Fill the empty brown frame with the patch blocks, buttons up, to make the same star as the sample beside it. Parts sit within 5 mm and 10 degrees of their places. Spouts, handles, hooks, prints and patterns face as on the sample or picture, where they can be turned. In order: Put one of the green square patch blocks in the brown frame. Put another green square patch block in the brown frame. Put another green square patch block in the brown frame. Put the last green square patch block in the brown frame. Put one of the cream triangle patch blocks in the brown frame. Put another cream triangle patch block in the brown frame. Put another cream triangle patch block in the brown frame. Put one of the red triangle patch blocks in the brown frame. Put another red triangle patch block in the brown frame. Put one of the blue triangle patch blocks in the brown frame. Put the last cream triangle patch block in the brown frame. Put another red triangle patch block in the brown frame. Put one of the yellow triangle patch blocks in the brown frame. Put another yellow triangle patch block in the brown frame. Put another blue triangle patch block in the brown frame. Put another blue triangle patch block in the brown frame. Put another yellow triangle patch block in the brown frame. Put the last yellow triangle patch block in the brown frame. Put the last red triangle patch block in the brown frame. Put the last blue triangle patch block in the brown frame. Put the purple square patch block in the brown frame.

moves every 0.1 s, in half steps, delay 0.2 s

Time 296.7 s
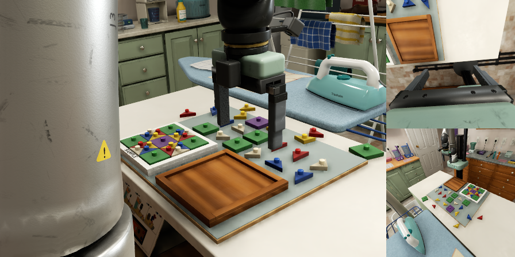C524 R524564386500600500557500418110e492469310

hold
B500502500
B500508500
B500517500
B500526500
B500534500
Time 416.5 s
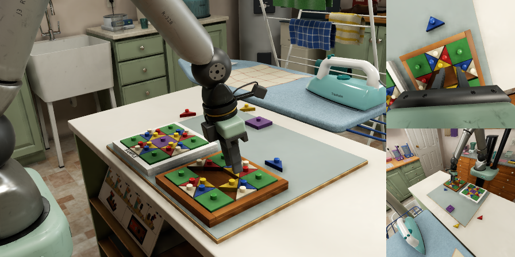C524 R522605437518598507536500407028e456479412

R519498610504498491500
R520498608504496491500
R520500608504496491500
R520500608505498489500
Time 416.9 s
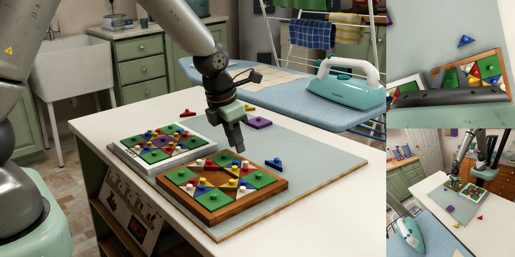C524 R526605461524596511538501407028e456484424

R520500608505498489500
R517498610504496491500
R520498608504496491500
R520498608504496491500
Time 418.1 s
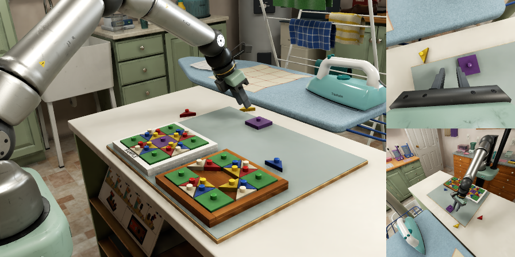C524 R539604534543588521544500410028e456516463

R519526596504498491500
R513528569504498491500
R507522543504498493500
R503510519503498497500
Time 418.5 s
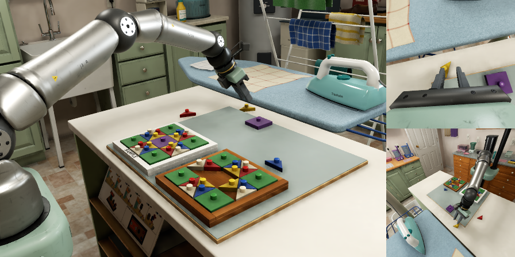C524 R542609554548584524546499411028e459538471

R500504506502498499500
R502498500
hold
R500502500
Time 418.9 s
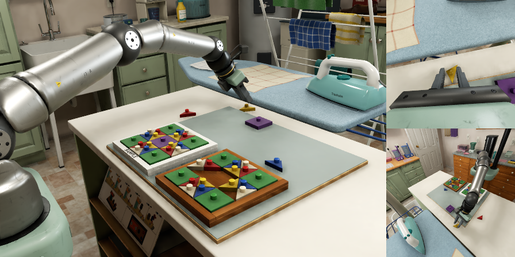C524 R542610557549583526547500412028e459541472

R500510498
R502520499
R502522500
R500518500
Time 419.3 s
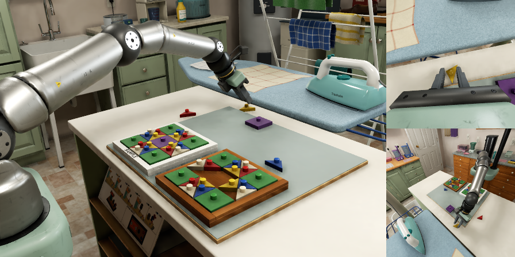C524 R543612557549583526547500412028e460542472

R500510500
hold
hold
R500500500500500500472
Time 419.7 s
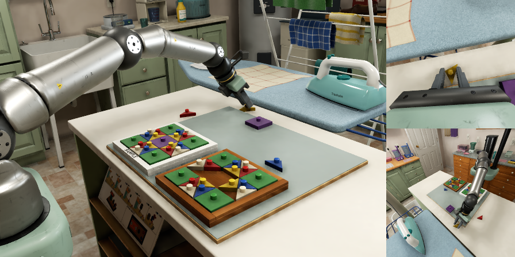C524 R543615557549583526547500412028e460544472

hold
hold
hold
R500498500
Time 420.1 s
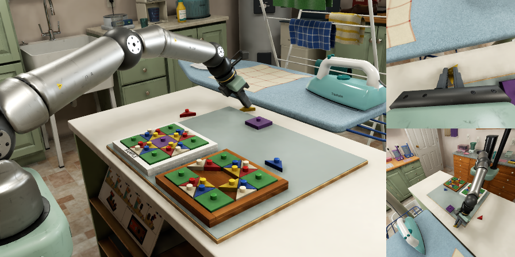C524 R543615557549583526547500412012e460544472

R500486500
R499470496
R493450480500496500500
R486440459500492500500
R479446430500490500500
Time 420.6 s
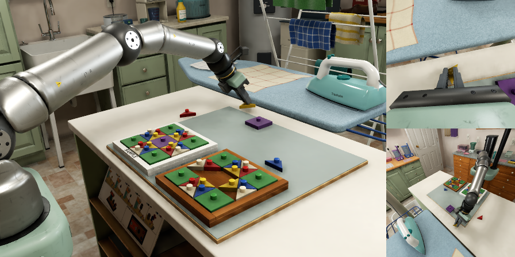C524 R542609555549583527548500412012e458536471

R474466409500490500500
R468484399500490502500
R466498398498490501500
R469504397498490501500
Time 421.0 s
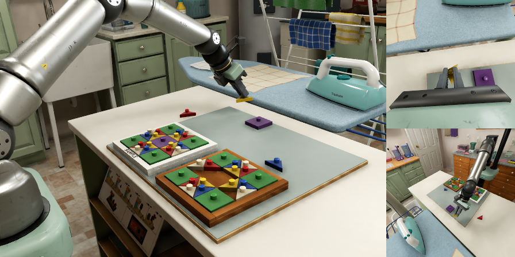C524 R537600537547582532555501416012e453510460

R471504397498488501500
R471502397500488502500
R468502399500490502500
R468500399500490500500
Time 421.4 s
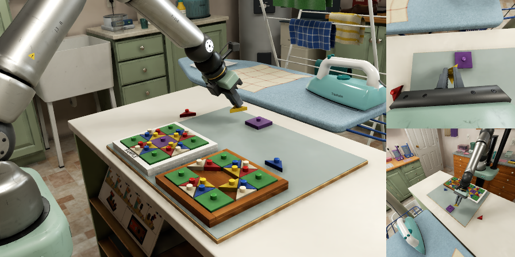C524 R530600514544583535562500422012e453494445

R470500399498488500500
R470502399498488501500
R468502399500490502500
R470500399500490500500
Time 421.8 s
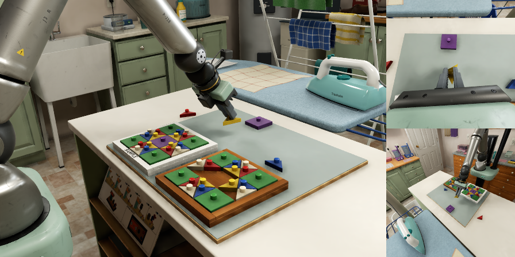C524 R523600492541583538569500427012e455484428

R470500401500488500500
R469500403500488502500
R471500404500490502500
R473502406500490500500
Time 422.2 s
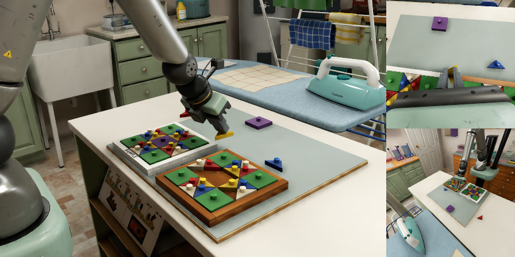C524 R516600469538583542575500433012e456478407

R474502407500490500500e493492407
R476502415500490502500e492498411
R478504426500490502500
R486508449500492500500
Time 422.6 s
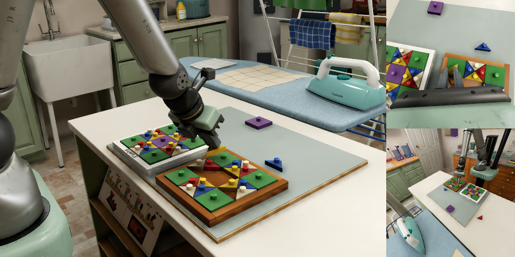C524 R510600449534583544580500440012e455477387

R494510474
R498508491500498500500
hold
hold
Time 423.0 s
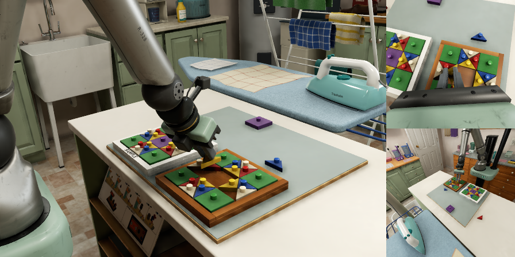C524 R508602442532583546582500443012e455478379

hold
R501512502
R501522502
R501526504
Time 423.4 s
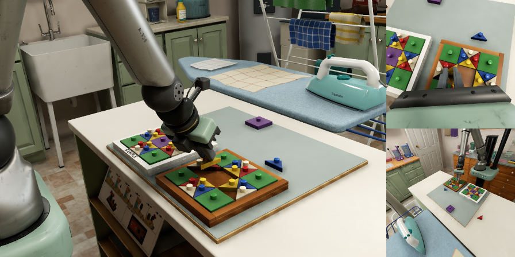C524 R508603442532583546582500443012e456478380

R497526503
R499520504
R500510502500500500516
R500504500
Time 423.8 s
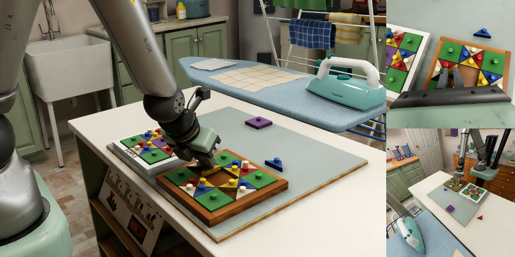C524 R508608443532583546582500443012e460480385

hold
R500500500
R500498500
R500490502
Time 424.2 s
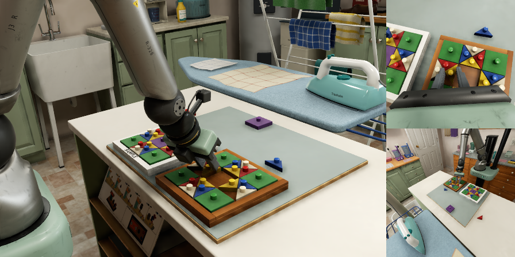C524 R508609443532583546582500443028e461480386

R499480506498498501500
R495472528493492502500
R493472552489486503500
R488484578487482503500
